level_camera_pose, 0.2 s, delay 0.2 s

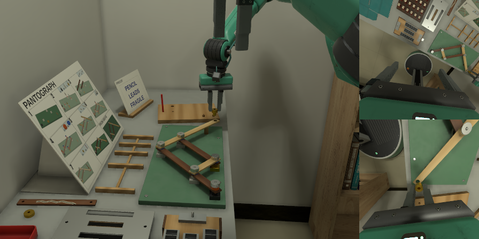R 124 478 1206, 0 100 1, -100 0 -9, 21. L 90 124 660, 0 100 0, -21 0 98, 110. Base. Camera 1361, 0 40 92, 100 0 0
R531620552500600501400500491021 L522531415500600500479500598110 B500500500

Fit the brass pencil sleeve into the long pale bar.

R531620551500600501400500491000
